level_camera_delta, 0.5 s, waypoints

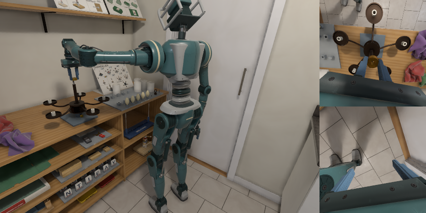R 360 939 1369, 0 100 0, 79 0 61, 110. L -543 312 1105, 0 100 1, -72 1 -69, 29. Base. Camera 1421, 2 41 91, 100 -5 0

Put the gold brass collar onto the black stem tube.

L478507525500500500491 B500500500
